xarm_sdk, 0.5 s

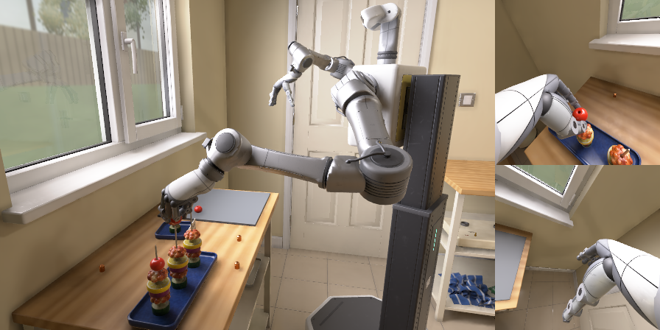R 560 -58 429, 0 0 -100, 100 0 0, 104, tips 9 -10 133, 25 112 135, 7 113 135, -11 113 131. L 247 780 206, 42 -6 -91, -12 -99 1, 15, tips 15 -28 134, 17 -69 135, 7 -48 67, -11 -47 60. Base. Camera -397 1192 536, 67 -70 -26, -73 -69 -1
right.set_servo_cartesian([559.6, -58.0, 429.3, -179.9, 0.2, 90.0])
right.set_gripper_position(850)
right.move_thumb(8.8, -10.0, 133.1)
right.move_index(24.9, 112.2, 134.9)
right.move_middle(6.5, 112.7, 135.3)
right.move_ring(-11.4, 113.1, 131.3)
left.set_servo_cartesian([247.0, 780.2, 206.5, 179.6, -25.0, -6.9])
left.set_gripper_position(121)
left.move_thumb(14.8, -27.5, 134.0)
left.move_index(16.9, -68.6, 135.1)
left.move_middle(6.9, -48.5, 67.5)
left.move_ring(-10.7, -46.7, 60.4)
base.move(0.0, 0.0, 0.0)

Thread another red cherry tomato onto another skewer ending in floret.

right.set_servo_cartesian([559.0, -58.7, 429.6, -179.9, 0.1, 90.0])
left.set_servo_cartesian([248.6, 780.8, 174.8, 179.8, -25.1, -6.9])
left.set_gripper_position(0)
left.move_thumb(15.8, -38.5, 131.8)
left.move_index(18.4, -58.3, 132.4)
left.move_middle(6.9, -48.5, 67.9)
left.move_ring(-10.7, -46.1, 60.5)
